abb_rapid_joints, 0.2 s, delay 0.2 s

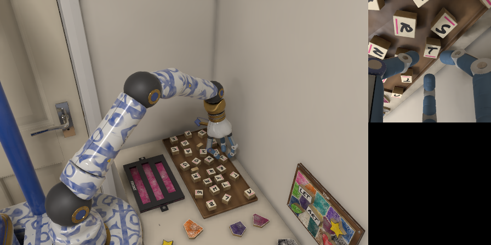R joints -32 46 0 77 -16 56 31, 572 252 56, 15 -17 -97, 97 19 12, 33, tips 0 -25 147, 22 12 147, -22 12 147. Torso joints 498. Camera 203 -620 934, 19 76 -62, 97 -25 -1
MoveAbsJ [-31.7,45.8,0.4,77.3,-16.3,55.7,30.7], vmax, fine, tool0;
g_MoveTo 33.2;
Set_thumb [0.0,-24.5,146.6];
Set_index [21.5,12.1,146.8];
Set_middle [-21.5,12.1,146.8];
Set_torso [498.0];

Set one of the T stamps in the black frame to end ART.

MoveAbsJ [-31.4,46.7,0.4,76.6,-16.3,55.5,30.3], vmax, fine, tool0;
g_MoveTo 33.7;
Set_thumb [0.0,-24.5,146.5];
Set_index [21.8,12.2,146.9];
Set_middle [-21.8,12.1,146.9];
